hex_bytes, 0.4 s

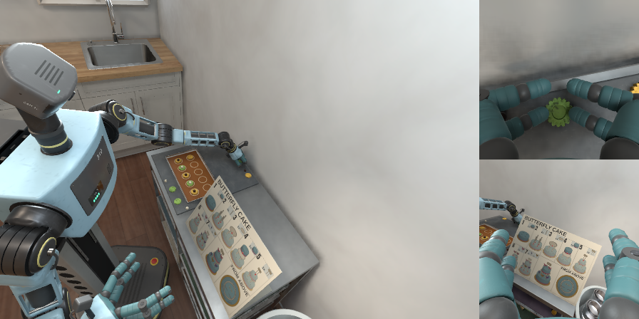R -127 588 177, 63 7 77, 76 -26 -59, 112, tips 19 -66 131, 19 66 131, -19 66 131, -19 -66 131. L 153 966 948, 56 81 18, 31 0 -95, 14, tips 19 15 108, 19 -15 108, -19 -19 110, -19 19 110. Base. Camera 988, 10 71 70, 99 -14 0

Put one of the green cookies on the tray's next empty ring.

8008008008008008000008008008008008008008008008008008008008067F76B37E17F982CE708007F37F38008117FA80080D7F9800800800800800800
